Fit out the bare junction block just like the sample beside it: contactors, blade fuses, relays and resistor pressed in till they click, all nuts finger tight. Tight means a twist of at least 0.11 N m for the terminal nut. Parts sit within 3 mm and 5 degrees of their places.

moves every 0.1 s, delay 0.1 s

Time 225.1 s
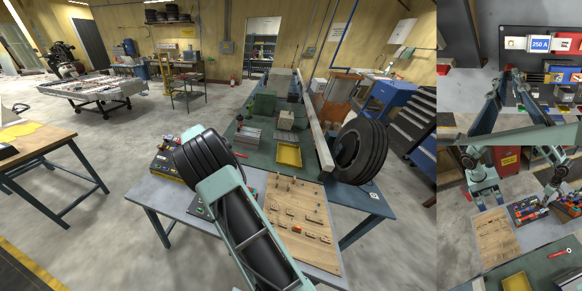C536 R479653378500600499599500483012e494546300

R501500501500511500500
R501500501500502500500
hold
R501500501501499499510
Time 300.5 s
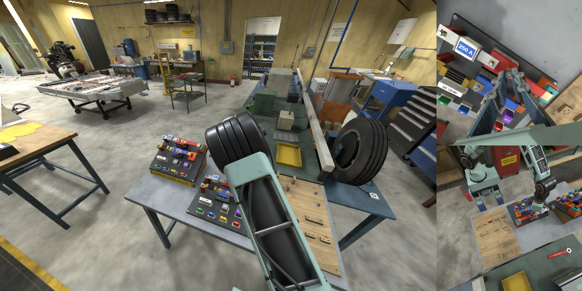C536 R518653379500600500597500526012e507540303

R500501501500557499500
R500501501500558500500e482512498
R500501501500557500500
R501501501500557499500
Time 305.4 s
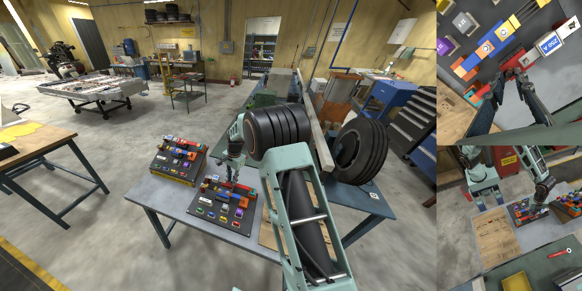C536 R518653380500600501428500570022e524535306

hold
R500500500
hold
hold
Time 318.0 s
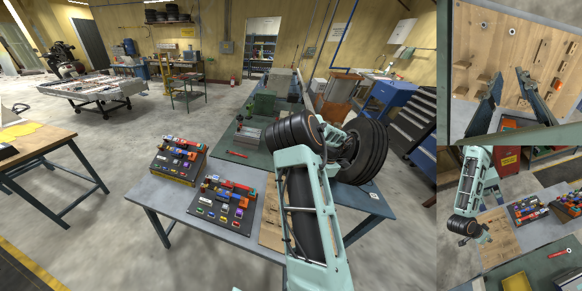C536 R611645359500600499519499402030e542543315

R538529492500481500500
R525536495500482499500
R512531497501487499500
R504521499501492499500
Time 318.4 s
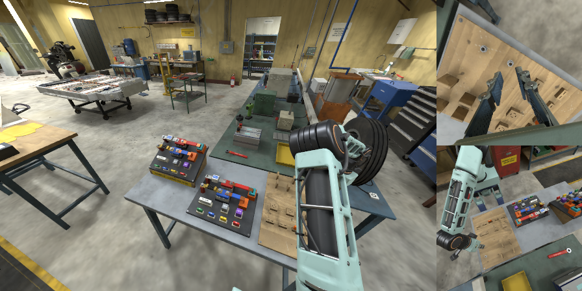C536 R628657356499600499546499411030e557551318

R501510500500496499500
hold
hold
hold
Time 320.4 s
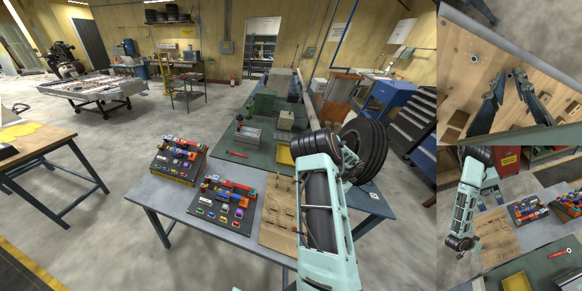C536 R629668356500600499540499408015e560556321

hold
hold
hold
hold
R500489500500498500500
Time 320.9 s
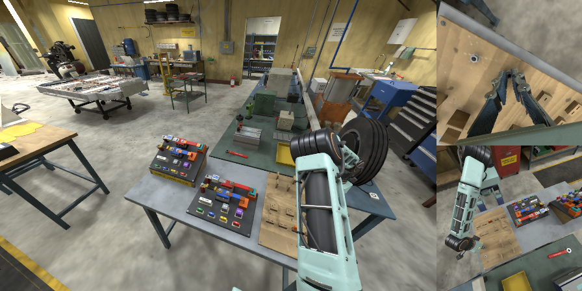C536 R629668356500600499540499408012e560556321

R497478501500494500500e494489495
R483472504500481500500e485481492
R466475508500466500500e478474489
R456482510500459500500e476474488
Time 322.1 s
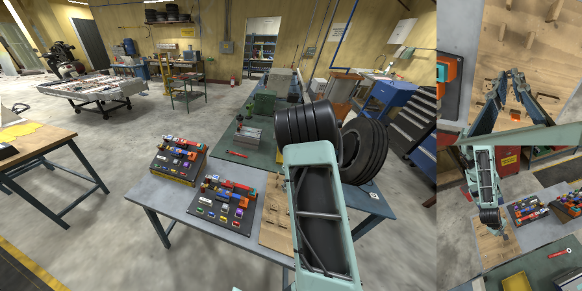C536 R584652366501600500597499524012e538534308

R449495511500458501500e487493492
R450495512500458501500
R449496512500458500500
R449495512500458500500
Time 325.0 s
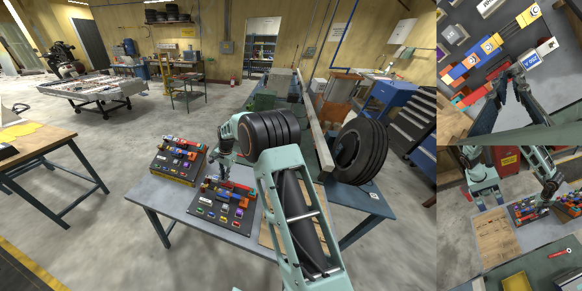C536 R509652383500600500425500566012e523538308

R500501500500524500500e490502498
R500501500500548500500
R500501500500557499500
R500501500500558499500
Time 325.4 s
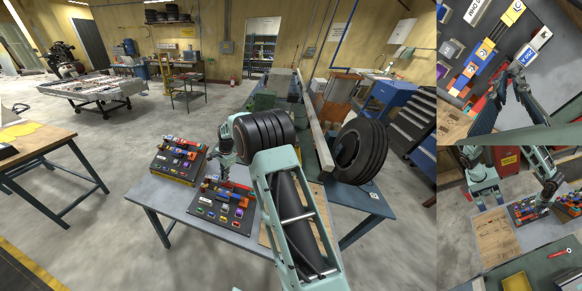C536 R509652383499600500452499588012e520538308

R500501500500557500500e481504497
R500501500500558500500
R500501500500559499500
R500501500499557499500
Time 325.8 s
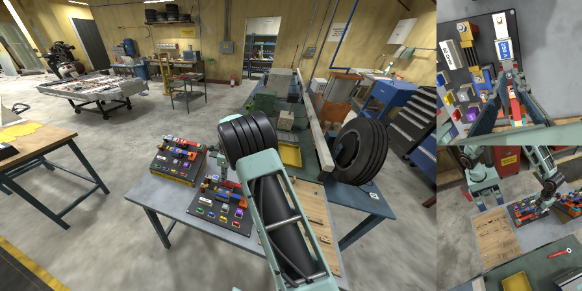C536 R509652383499600501537500593012e512540306

R500501500499557500500e482508497
R500501500500558500500
R500501500500558499500
R500501500500557499500
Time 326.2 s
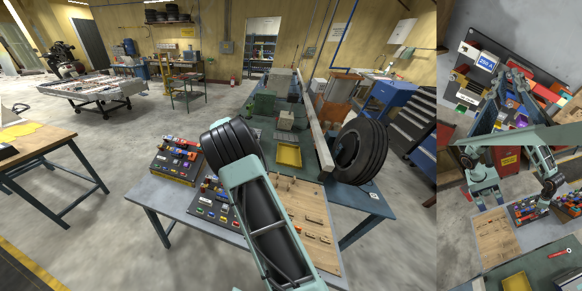C536 R509652383500600500595500531012e505543305

R500501500500557500500e484510497
R500501500500558500500
R500501500500558499500
R500501500500557500500e484512498
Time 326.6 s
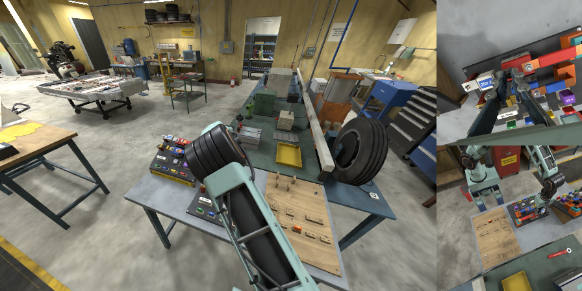C536 R509652383500600500585500447012e499546303

R500501500500557500500
R500501500500557499500
R500501500500557499500
R500501500500558500500e487514499
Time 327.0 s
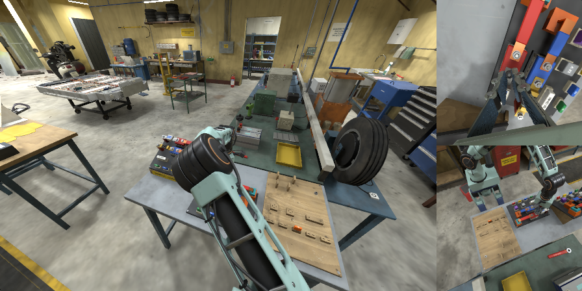C536 R509652383500600500515500401012e492551302

R500501500500558500500
R500501500500557500500
R500501500500558500500e489514500
R500501500500554500500
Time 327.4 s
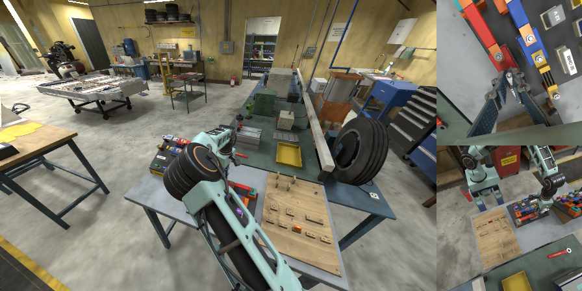C536 R509652383500600500434500425012e488556301

R500501500500533500500
R500501500500512500500
hold
hold
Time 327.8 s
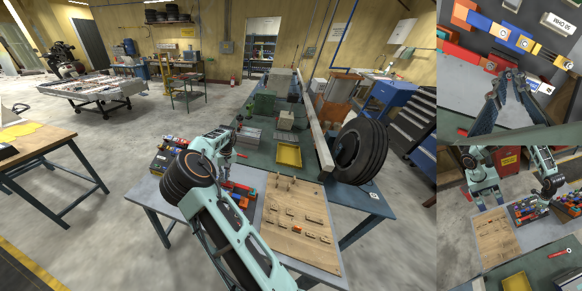C536 R509653383500600500405500468012e485559301

R500501500499500500510
hold
hold
hold
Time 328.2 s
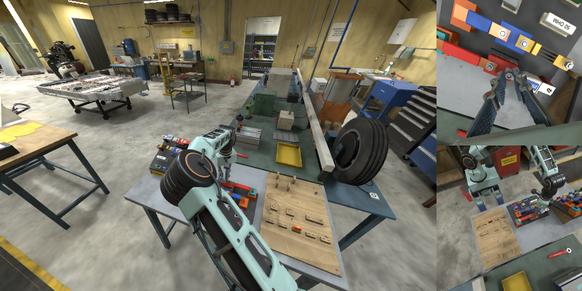C536 R509653383500600499405500469022e485560301

R500499501501495500500
R500497501501475500500
R500495500500454500500e507489500
R501496500500445500500e509488501
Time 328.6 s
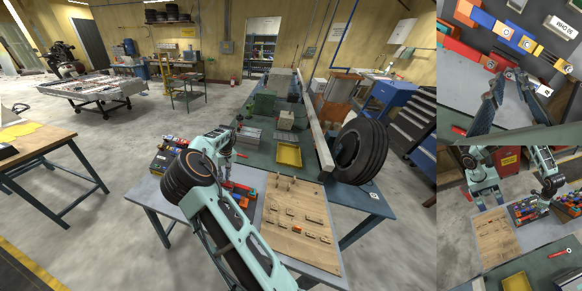C536 R509652383500600500416500445022e487557301

R500498500500443500500e510488501
R500499499500442500500
R500500500500442500500
R500500500500443500500e511489502
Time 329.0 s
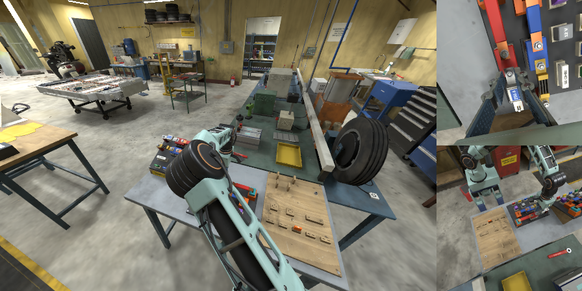C536 R509651383500600500477500403022e490553302

R500500500500443500500
R500500500500442500500
R500500500500442500500
R500500500500442500500e513491502
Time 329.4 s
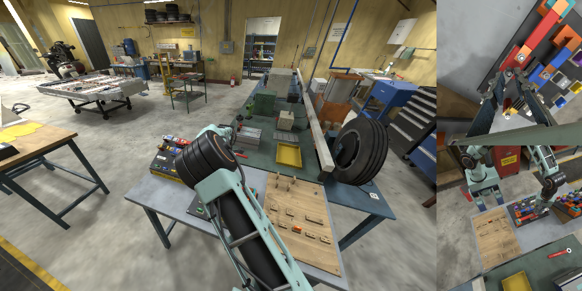C536 R509651383500600500559500419022e496548303

R500499500500442500500
R500500500500443500500
R500500500500443500500e515493503
R500500500500442500500
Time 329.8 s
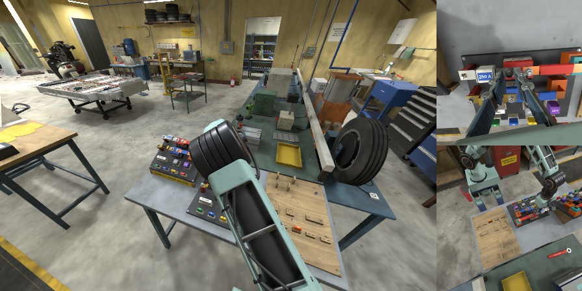C536 R509651383500600500600500494022e502544304

R500499500500443500500
R501499500500442500500e514494504
R500500500500442500500
R499501499500443500500
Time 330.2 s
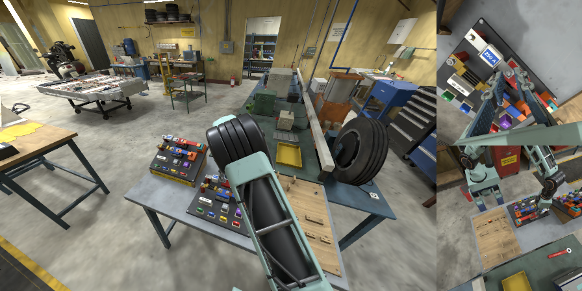C536 R509651383500600501568500573022e509540305

R500501500500442500500
R500501500500442500500
R500502500500443500500e513499504
R500503500500442500500
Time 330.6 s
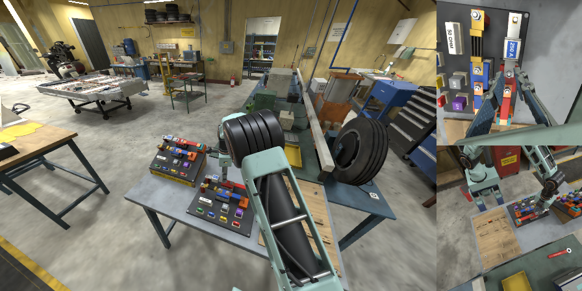C536 R508651383500600501488499599022e516539306

R500503500500446500500
R501501500500467500500
R500500500500489500478
hold
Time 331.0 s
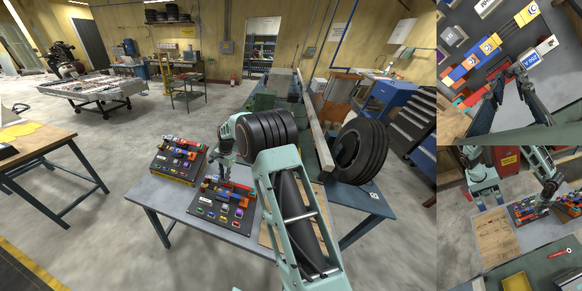C536 R509652383500600500425500567022e522538308

hold
hold
hold
hold
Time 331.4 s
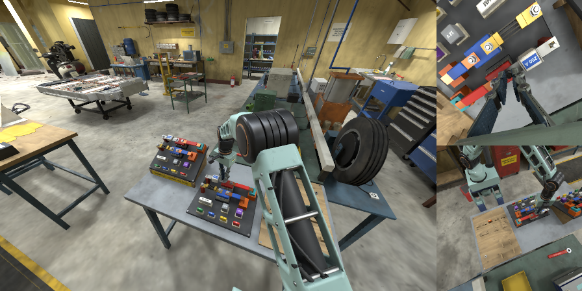C536 R509652383500600501425500566012e522538308

R500500500500504500500
R500500500500524500500
R500500500500546500500e486502497
R500500500500556500500
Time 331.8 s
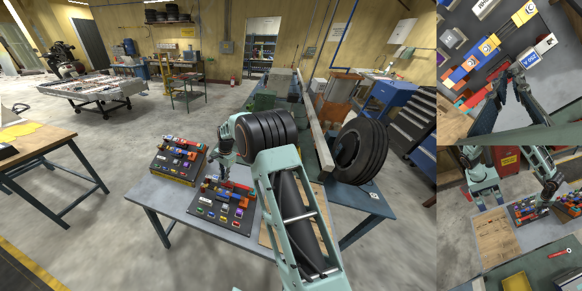C536 R508652383500600500436500577012e521538308

R500500500500557500500
R500500500500557500500e482504496
R500500500500557500500
R500500500500558499500
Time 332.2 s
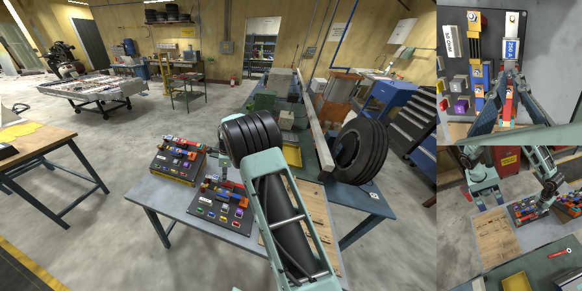C536 R509652383500600500515500599012e514540306

R500500500500558500500
R500500500500558500500e482507497
R500500500500557500500
R500500500500557499500
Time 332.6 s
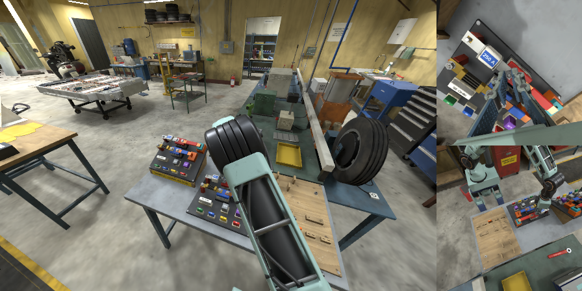C536 R509652383500600500586500551012e506542305

R500500500500557500500
R500500501500557500500e484510498
R500500501499558500500
R500500500500558499500
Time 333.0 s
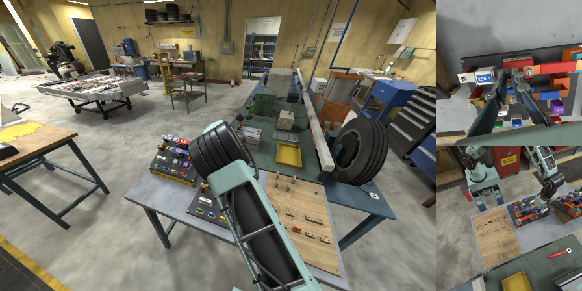C536 R508652383500600500595500467012e500545303

R500500500500557499500e484511497
R501500500500558500500
R501500500500557500500
R501500500500558499500e486514498
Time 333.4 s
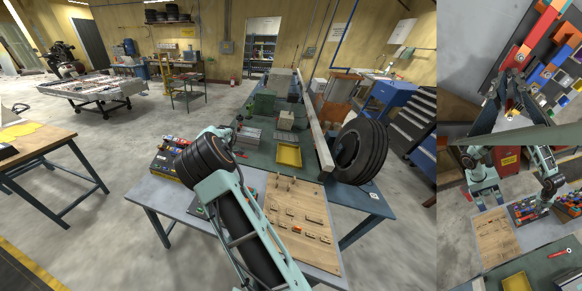C536 R509653383499600500525500403012e493551302

R501500500500557499500
R501500500500558499500
R501500500500558499500e488514499
R500500500500558499500
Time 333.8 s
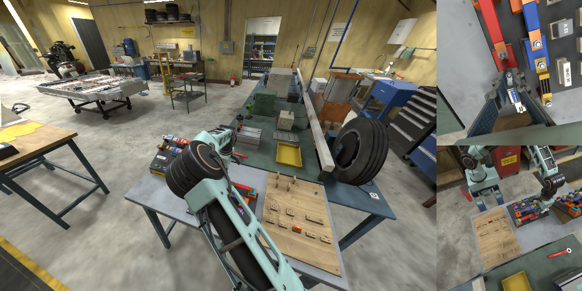C536 R509653383500600500451500413012e489555302

R500500500500554499500
R500500500500533500500
hold
hold
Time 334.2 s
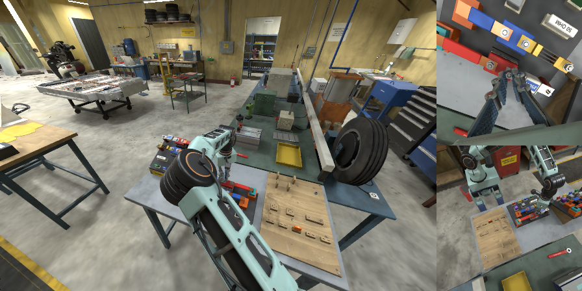C536 R509653383500600500406500467012e485559301

hold
R500500500500500500510
hold
hold
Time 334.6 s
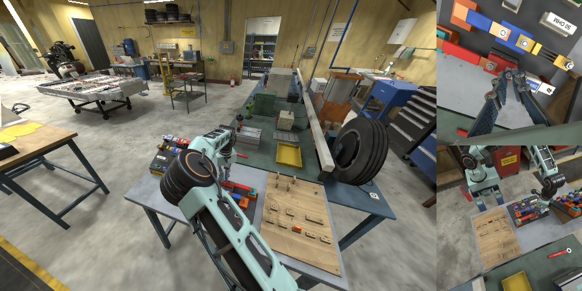C536 R509653383500600500405500468015e485559301

hold
R500499500500487500500e500500500
R500496500500464500500
R500496500500448500500
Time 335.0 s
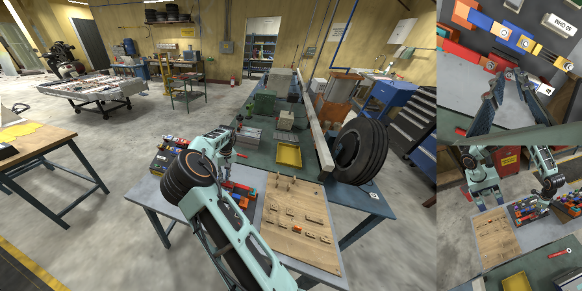C536 R509653383500600500408500461022e485559301

R501497500500443500500e509488501
R500499500500442500500
R499500500500443500500
R500500500500442500500
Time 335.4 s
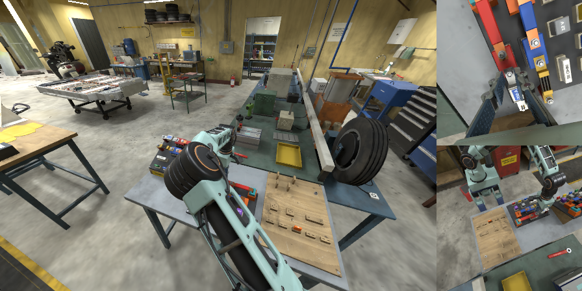C536 R509651383500600500466500406022e489554302

R500500500500442500500e512489502
R500500500500442500500
R500500500500442500500
R500499500500443500500e512491502
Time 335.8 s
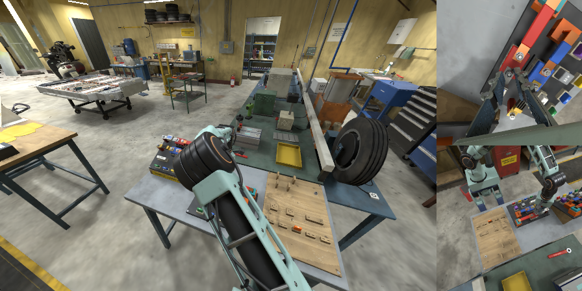C536 R509652383500600500551500414022e495549302

R500500500500443500500
R500500500500442500500
R501500500500443500500
R500500500500443500500e514493503
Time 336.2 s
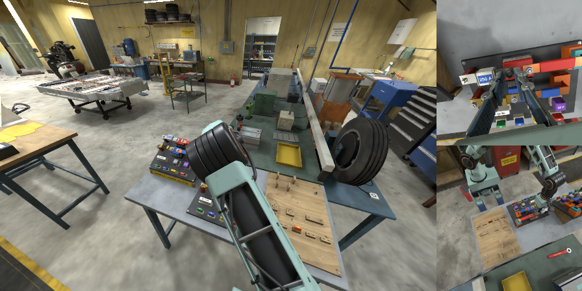C536 R509651383500600500600500495022e503543304

R500500500500443500500
R500500500499442500500
R501499500500443500500
R500499500500443500500e514494502
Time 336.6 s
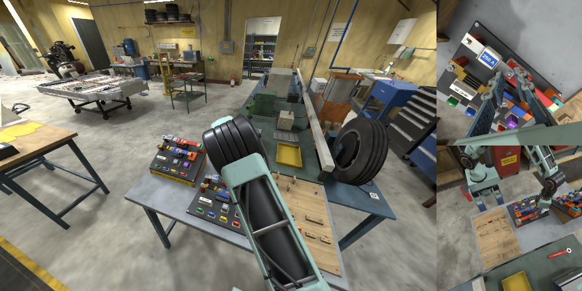C536 R509651383500600500569500573022e510540305

R499500499500442500500
R499501500500443500500
R501502500500443500500e515497504
R501503500500443500500
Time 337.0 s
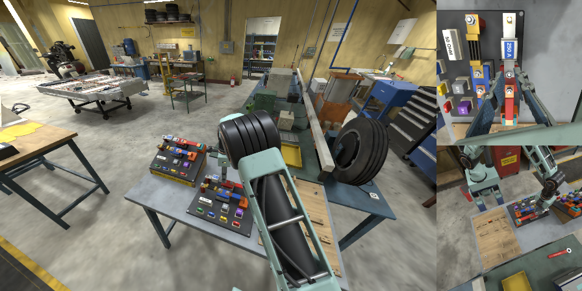C536 R508651383500600501499499600022e515539306

R500503500500443500500
R500502500500455500500
R500501500500478500500
R500500500500495500478
